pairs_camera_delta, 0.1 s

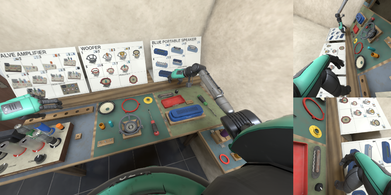R 213 -119 749, 12 33 94, -91 -34 24, 46, tips 15 17 124, 24 77 126, 6 77 126, -10 41 66, -21 39 59. L -424 58 434, -7 18 98, -84 51 -15, 60, tips 15 -9 125, 23 -84 125, 7 -84 125, -10 -40 66, -21 -38 59. Base. Head -14 46. Camera 602, 1 -68 -74

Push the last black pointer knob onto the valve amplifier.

R: position x=-1 y=+0 z=-1 rotation rx=+0.0 ry=+0.1 rz=-0.1 grip=+1 thumb thumb_x=+0 thumb_y=+0 thumb_z=+0 index index_x=+0 index_y=+0 index_z=+0 middle middle_x=+0 middle_y=+1 middle_z=+0 little little_x=+0 little_y=+0 little_z=+0 | L: position x=-1 y=+1 z=+0 rotation rx=+0.0 ry=+0.1 rz=-0.1 grip=-1 thumb thumb_x=+0 thumb_y=+0 thumb_z=+0 index index_x=+0 index_y=+0 index_z=+0 middle middle_x=+0 middle_y=+0 middle_z=+0 ring ring_x=+0 ring_y=+0 ring_z=+0 little little_x=+1 little_y=+0 little_z=-1 | base forward=+0 left=-30 turn_left=+0.0 | head pan=-0.1 tilt=-0.1
